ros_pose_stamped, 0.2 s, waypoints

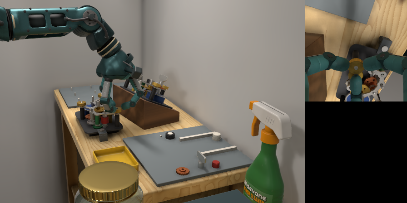R 370 149 65, -1 0 -100, -99 -15 1, 24, tips 0 -20 136, 18 10 137, -18 10 136. Base. Camera 458 -701 379, 1 95 -32, 100 -1 1
pose: {position: {x: 0.3705, y: 0.1486, z: 0.0650}, orientation: {x: 0.759, y: -0.651, z: -0.001, w: 0.003}}
gripper: {position: 0.0240}
thumb: {thumb_x: 0.0000, thumb_y: -0.0201, thumb_z: 0.1363}
index: {index_x: 0.0177, index_y: 0.0102, index_z: 0.1368}
middle: {middle_x: -0.0176, middle_y: 0.0102, middle_z: 0.1362}
base: {forward: 0.0000, left: 0.0000, turn_left: 0.000}

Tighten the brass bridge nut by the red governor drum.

pose: {position: {x: 0.3710, y: 0.1478, z: 0.0619}, orientation: {x: 0.739, y: -0.674, z: -0.001, w: 0.003}}
gripper: {position: 0.0039}
thumb: {thumb_x: 0.0000, thumb_y: -0.0160, thumb_z: 0.1366}
index: {index_x: 0.0127, index_y: 0.0072, index_z: 0.1368}
middle: {middle_x: -0.0139, middle_y: 0.0083, middle_z: 0.1362}
base: {forward: 0.0000, left: 0.0000, turn_left: -0.001}
